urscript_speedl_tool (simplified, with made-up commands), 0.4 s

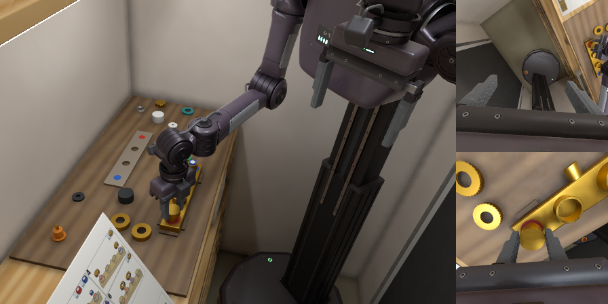R -61 740 697, 0 100 1, 67 -1 74, 40. L 211 277 469, 0 100 0, -70 0 71, 110. Base. Camera 809, 7 61 79, 99 -11 0

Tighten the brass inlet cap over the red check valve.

right: speedl(in_tool([0.000, -0.001, 0.000, 0.01, -0.01, 0.41]), a=5)
right: rq_move(193)
left: speedl(in_tool([0.000, 0.000, 0.000, 0.00, 0.00, 0.00]), a=5)
left: rq_move(0)
set_base([0.000, 0.000, 0.000])
